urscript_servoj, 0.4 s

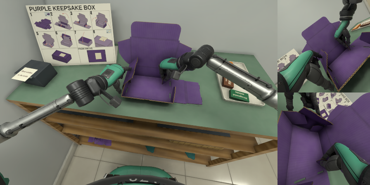R joints 55 45 -59 103 57 -56 2, 536 -99 45, 10 -2 -99, 69 72 6, 0, tips 14 41 124, 16 53 126, 6 45 62, -10 43 56, -22 42 50. L joints 25 53 -44 129 7 -42 49, 483 86 83, 46 -23 -86, -77 37 -51, 70, tips 15 10 124, 14 -105 124, 6 -44 74, -10 -41 65, -21 -40 58. Torso joints 274. Base. Head 3 47. Camera 118 4 470, 61 3 -79, 5 -100 0
servoj([0.9658, 0.7814, -1.0224, 1.7914, 0.9960, -0.9846, 0.0406]) # right
rq_move(255) # right
set_thumb([0.014, 0.041, 0.124]) # right
set_index([0.016, 0.053, 0.126]) # right
set_middle([0.006, 0.045, 0.062]) # right
set_ring([-0.010, 0.043, 0.056]) # right
set_little([-0.022, 0.042, 0.050]) # right
servoj([0.4276, 0.9327, -0.7631, 2.2553, 0.1234, -0.7336, 0.8521]) # left
rq_move(70) # left
set_thumb([0.015, 0.010, 0.124]) # left
set_index([0.014, -0.105, 0.124]) # left
set_middle([0.006, -0.044, 0.074]) # left
set_ring([-0.010, -0.041, 0.065]) # left
set_little([-0.021, -0.040, 0.058]) # left
set_torso([0.274])
set_base([0.000, 0.000, 0.0000])
set_head([0.0498, 0.8215])

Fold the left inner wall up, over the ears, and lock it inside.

servoj([0.9651, 0.7764, -1.0244, 1.7827, 1.0029, -0.9821, 0.0341]) # right
set_thumb([0.018, 0.071, 0.110]) # right
set_index([0.023, 0.021, 0.109]) # right
set_little([-0.021, 0.041, 0.051]) # right
servoj([0.3468, 1.1106, -0.7300, 2.2893, 0.1972, -0.4703, 0.8239]) # left
rq_move(71) # left
set_thumb([0.015, 0.011, 0.124]) # left
set_index([0.016, -0.106, 0.123]) # left
set_middle([0.007, -0.044, 0.074]) # left
set_ring([-0.010, -0.040, 0.066]) # left
set_little([-0.021, -0.039, 0.059]) # left
set_head([0.0524, 0.8215])
